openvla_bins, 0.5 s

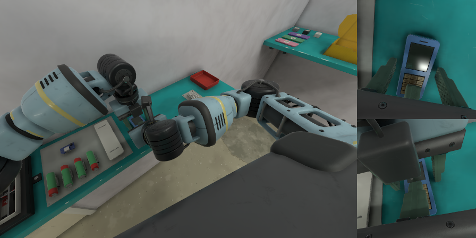R -132 21 455, -50 -11 86, 78 -49 39, 0. L -150 12 480, 1 62 78, 78 -50 38, 64. Camera 403, 0 -63 -78

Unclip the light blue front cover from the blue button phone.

128 129 130 128 128 128 0 128 128 128 128 128 128 86
